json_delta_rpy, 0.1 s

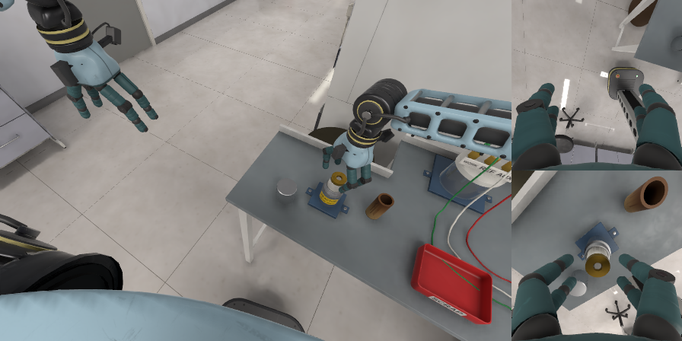R 494 -90 142, 0 0 -100, -79 -61 0, 61, tips 19 -39 131, 19 38 131, -19 38 131, -19 -39 131. L 378 389 316, 0 0 -100, 0 -100 0, 112, tips 19 66 131, 19 -66 131, -19 -66 131, -19 66 131. Base. Camera 123 22 616, 55 17 -82, 29 -96 0

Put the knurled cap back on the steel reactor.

{"right": {"position": {"x": -2.2, "y": 12.0, "z": -3.7}, "rotation": {"roll": 0.0, "pitch": 0.0, "yaw": 2.9}, "grip": 0.58}}
